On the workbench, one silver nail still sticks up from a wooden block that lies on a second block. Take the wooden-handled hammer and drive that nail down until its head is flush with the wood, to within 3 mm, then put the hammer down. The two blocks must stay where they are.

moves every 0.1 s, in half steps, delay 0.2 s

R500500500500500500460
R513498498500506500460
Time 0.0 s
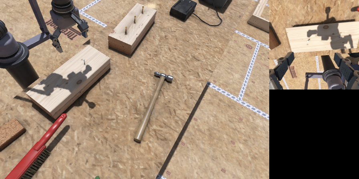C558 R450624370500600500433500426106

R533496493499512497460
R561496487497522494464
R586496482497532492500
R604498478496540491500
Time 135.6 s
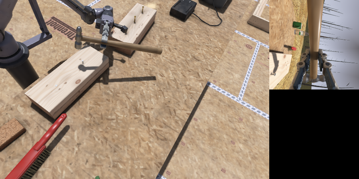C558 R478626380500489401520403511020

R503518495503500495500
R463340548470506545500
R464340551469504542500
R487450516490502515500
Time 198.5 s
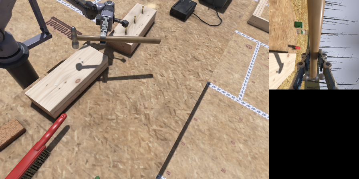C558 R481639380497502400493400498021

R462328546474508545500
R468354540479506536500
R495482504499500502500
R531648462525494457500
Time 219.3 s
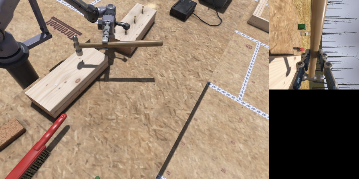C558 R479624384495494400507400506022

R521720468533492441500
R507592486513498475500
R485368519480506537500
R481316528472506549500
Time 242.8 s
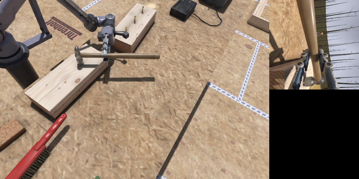C558 R479634380496498400495400503023

R509572478511498479500
R531712437534492439500
R516612465517498468500
R482388534482506534500
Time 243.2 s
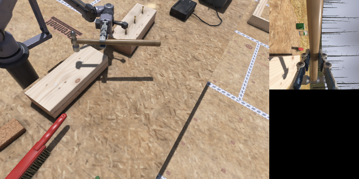C558 R480644377498503400484401497023

R474320559474506550500
R482392534484504530500
R509554482508498484500
R530704439532492440500
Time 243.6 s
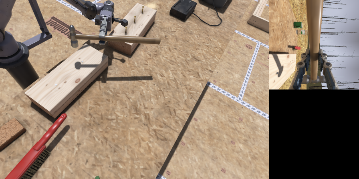C558 R477623383495492400506400508021

R516628461518496462500
R483404527485504528500
R475320557475506552500
R481384535482506534500
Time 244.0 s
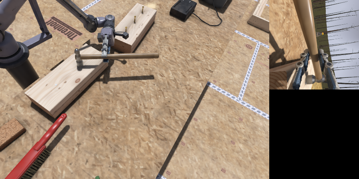C558 R480643377497502400486401498022

R506538489506500489500
R530694443530494443500
R521648455522496457500
R487426520488502523500
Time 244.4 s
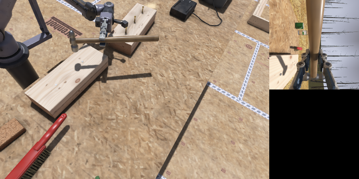C558 R480642378497503400486401498021

R471320555478506547500
R480374539483504532500
R504520493504500493500
R528680447527494449500
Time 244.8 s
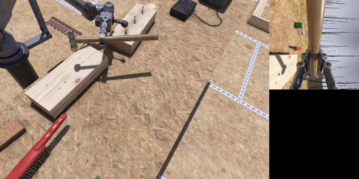C558 R477623383495492400505400508021

R523664451525494452500
R491450513492502516500
R472326553480508546500
R478360543482504534500
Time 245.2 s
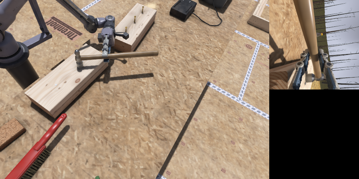C558 R479639378496499400491400501023

R501502498502500496500
R525664452525496452500
R525676448527496449500
R495472506495500509500
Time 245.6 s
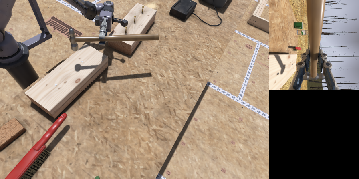C558 R478631381496497400496400503021

R474330554478504547500
R478354547480504537500
R498484504499502502500
R521646455523496456500
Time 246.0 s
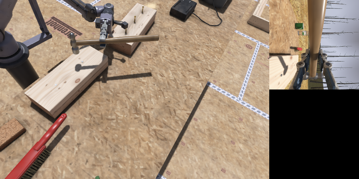C558 R477624383496492400505400508021

R527686444529494445500
R499494502498500504500
R475334552478506547500
R475346548480504539500
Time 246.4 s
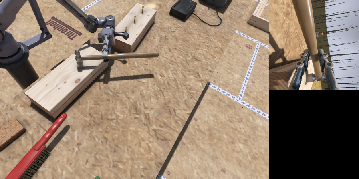C558 R480642378496500400489401500022

R493466510496502507500
R520630463521496459500
R528696442531494442500
R502520492502500496500
